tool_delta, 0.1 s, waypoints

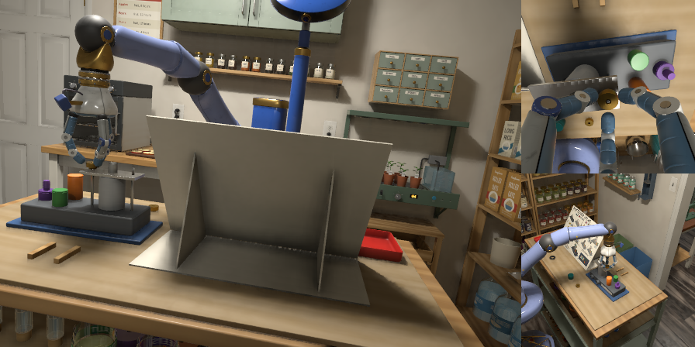R -345 148 772, 0 100 1, -74 -1 67, 29, tips 0 -22 147, 19 11 147, -19 11 146. Base. Camera 313, 2 18 98, 99 -11 0

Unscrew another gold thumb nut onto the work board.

R500499503501500585499t500500500i500499500m501500500 B500500500
